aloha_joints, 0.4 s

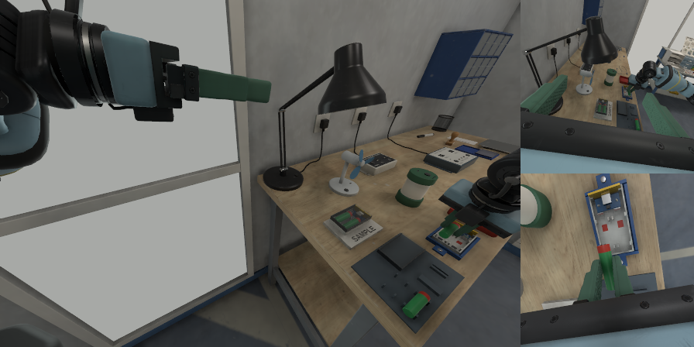R joints 116 53 -78 91 -107 91 85, 609 -365 77, 28 -12 -95, -73 -67 -12, 16. L joints 121 57 -45 134 75 -57 -136, 442 117 395, 68 -71 -17, -72 -70 2, 110. Torso joints 380. Base. Camera 210 23 423, 81 21 -55, 26 -97 0
[2.108, 0.990, -0.784, 2.340, 1.313, -1.002, -2.366, 1.00, 2.025, 0.925, -1.365, 1.586, -1.869, 1.587, 1.478, 0.15, 0.380, 0.000, 0.000, 0.000]

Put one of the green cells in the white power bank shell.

[2.108, 0.991, -0.783, 2.341, 1.314, -1.001, -2.366, 1.00, 1.992, 0.883, -1.372, 1.389, -1.899, 1.506, 1.336, 0.00, 0.380, 0.000, 0.000, 0.000]
